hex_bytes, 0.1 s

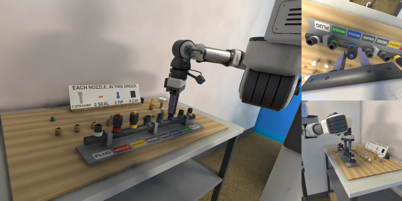R 115 207 653, 0 100 0, -38 0 -93, 37. Base. Camera 312, 4 28 96, 99 -14 0

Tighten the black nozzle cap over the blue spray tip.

7FF7FF7FC8027FF53CAB2800800800
